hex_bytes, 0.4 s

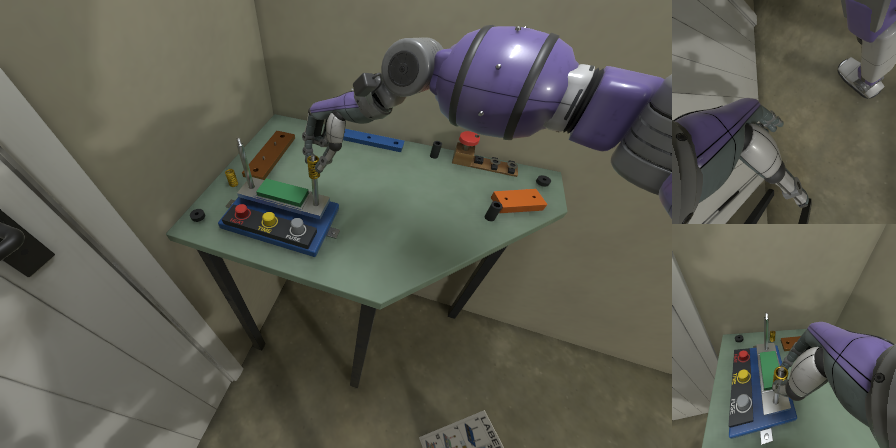R -38 349 441, -33 90 -28, -64 0 77, 6, tips 15 31 124, 16 61 126, 7 43 67, -10 41 59. L -286 903 -283, 0 76 -64, 28 -62 -74, 96, tips 15 12 123, 21 -106 124, 4 -106 125, -13 -107 122. Base. Head -16 50. Camera 1306, 0 77 64, 100 0 0

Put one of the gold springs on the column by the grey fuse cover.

6C2805A91800800800FFF7F378E8237E687E82D80180E7F68008067F1800800800800800800000800800800800800800800800800800800800800800800800800
